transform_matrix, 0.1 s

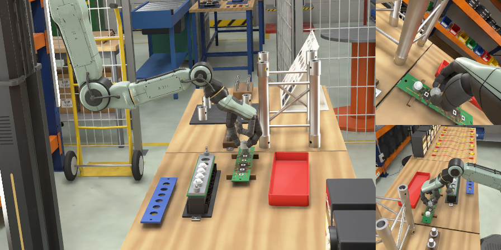R 612 6 75, 0 0 -100, 100 -9 0, 18, tips 19 37 148, 31 74 150, 8 74 150, -14 48 74. Camera 616 -1909 736, -9 95 -30, 100 8 -6
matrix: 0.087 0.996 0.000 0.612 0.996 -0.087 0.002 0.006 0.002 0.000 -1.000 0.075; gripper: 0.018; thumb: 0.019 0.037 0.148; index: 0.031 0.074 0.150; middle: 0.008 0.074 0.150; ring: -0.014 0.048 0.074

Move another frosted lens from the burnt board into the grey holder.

matrix: 0.078 0.997 -0.002 0.596 0.997 -0.078 0.001 -0.036 0.001 -0.002 -1.000 0.086; gripper: 0.003; thumb: 0.020 0.047 0.145; index: 0.030 0.068 0.148; middle: 0.008 0.070 0.148; ring: -0.014 0.049 0.071
